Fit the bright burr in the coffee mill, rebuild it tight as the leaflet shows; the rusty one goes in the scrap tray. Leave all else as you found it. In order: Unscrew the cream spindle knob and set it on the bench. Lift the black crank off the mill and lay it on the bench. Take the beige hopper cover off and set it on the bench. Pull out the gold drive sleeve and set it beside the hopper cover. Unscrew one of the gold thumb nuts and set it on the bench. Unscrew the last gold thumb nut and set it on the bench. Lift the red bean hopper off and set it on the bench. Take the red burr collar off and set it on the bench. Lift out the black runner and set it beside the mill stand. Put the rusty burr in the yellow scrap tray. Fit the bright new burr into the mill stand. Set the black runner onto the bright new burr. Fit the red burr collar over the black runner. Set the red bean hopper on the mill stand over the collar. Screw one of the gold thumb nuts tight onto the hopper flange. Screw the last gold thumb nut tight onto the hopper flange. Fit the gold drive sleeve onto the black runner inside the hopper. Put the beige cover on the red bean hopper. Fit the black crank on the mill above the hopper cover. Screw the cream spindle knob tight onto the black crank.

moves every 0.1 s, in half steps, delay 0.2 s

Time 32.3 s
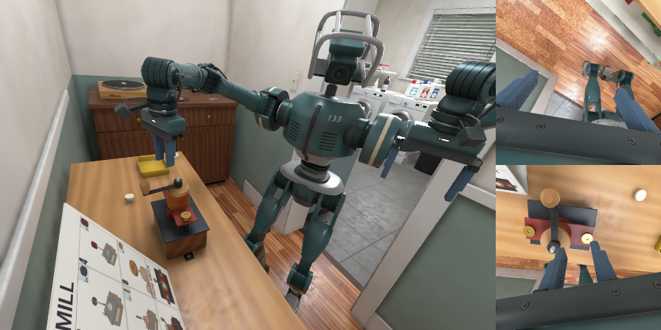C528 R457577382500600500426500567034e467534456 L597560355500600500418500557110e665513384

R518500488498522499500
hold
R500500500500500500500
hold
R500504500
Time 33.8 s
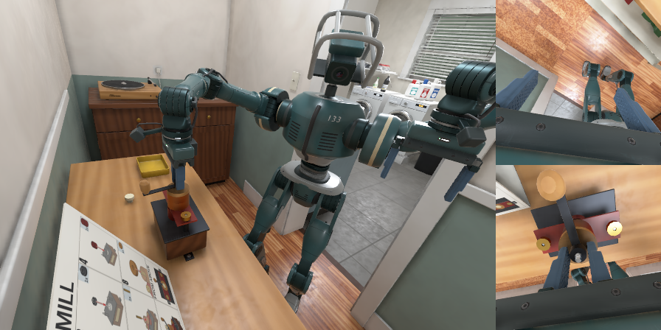C528 R465590377500600500448500585022e468537452 L596560355500600501418499557110e665513384

hold
R500498500
R500484500
R500466500
R499442504
R497428512
R487440534
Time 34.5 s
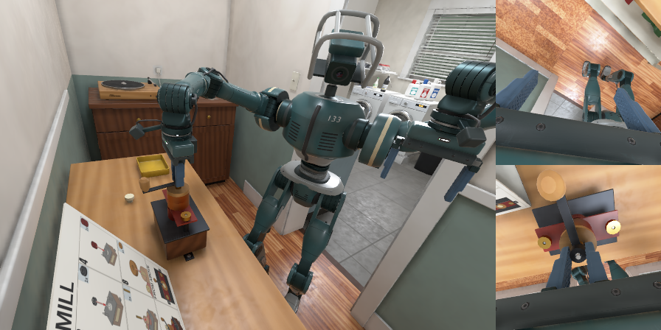C528 R465587377500600500448500585021e469536452 L596560355500600501418500557110e665513384

R476466558
R466504583
R462538597
R464568594
R468588584
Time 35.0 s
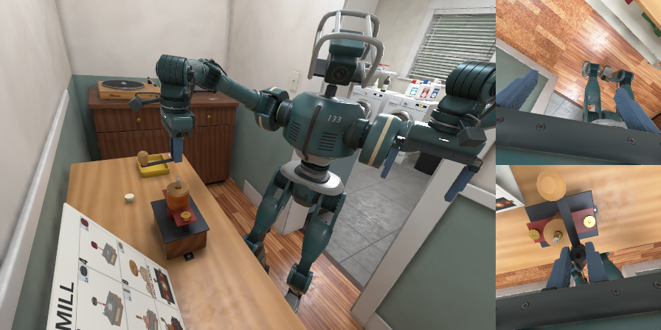C528 R460576389500600500448500585021e464531463 L597560355500600501418499557110e665513384

R468600580e468540580
R468604580e475542577
R470606581e481544576
R471604579e487544570
R471604577
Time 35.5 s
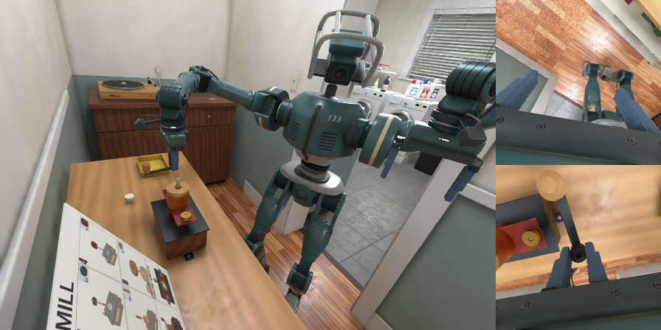C528 R451599411500600500448500585021e454541487 L596560355500600501418499557110e665513384

R473602569
R482592545
R492580523
R497556508
R499534502
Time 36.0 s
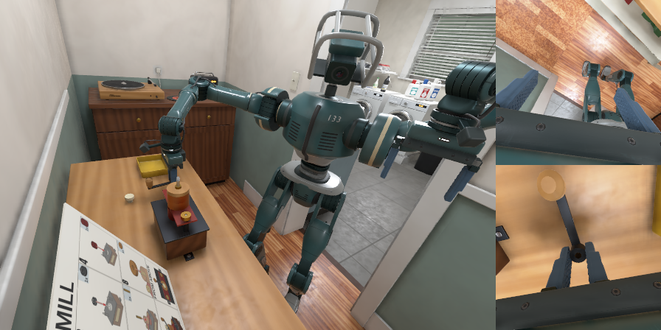C528 R444626429500600500448500585021e452552502 L596560355500600501418499557110e665513384

hold
R502506501
hold
hold
R500500500500500500500
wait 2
